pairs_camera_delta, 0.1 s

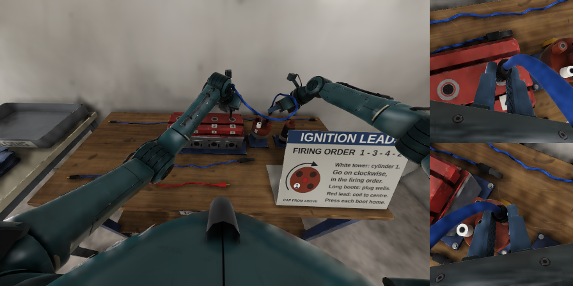R 272 -159 677, -39 15 91, 79 -45 42, 16. L 75 -160 650, 29 11 95, 88 35 -31, 13. Base. Head 2 47. Camera 583, 0 -69 -73

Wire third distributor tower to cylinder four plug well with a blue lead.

R: position x=-2 y=+3 z=+6 grip=-16 | L: position x=+11 y=+2 z=+6 rotation rx=+0.1 ry=+0.0 rz=+0.0 grip=-13 | base forward=+0 left=+0 turn_left=+0.0 | head pan=+0.1 tilt=+0.0
